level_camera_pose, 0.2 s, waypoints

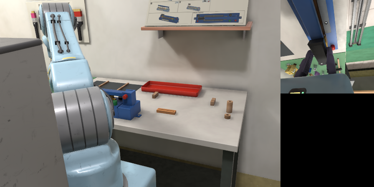R -374 338 1081, 1 100 1, -42 1 -91, 38. Base. Camera 454, -2 35 94, 100 5 0
R407585520501600501458501409038 B500500500

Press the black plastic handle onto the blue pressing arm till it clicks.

R407585520500600501458501409047
